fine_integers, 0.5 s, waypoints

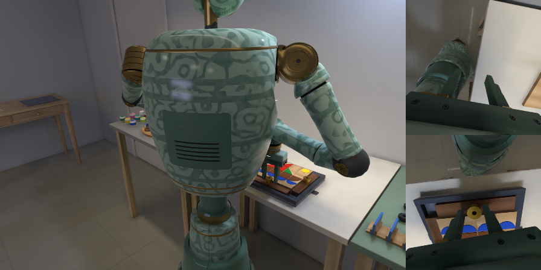R 168 -190 59, 0 -1 -100, 42 91 -1, 38. L 273 125 86, 1 1 -100, 81 -58 1, 49. Base. Camera -774 -186 628, 89 25 -38, 25 -97 -4
16763,-19008,5868,6732,30668,-114,3804,27316,12514,8577,-27948,-14344,-203,4893,0,0,0

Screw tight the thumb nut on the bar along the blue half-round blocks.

16845,-18709,5924,-11338,29431,-24,3804,27292,12531,8585,-27952,-14345,-202,4949,14,15,4
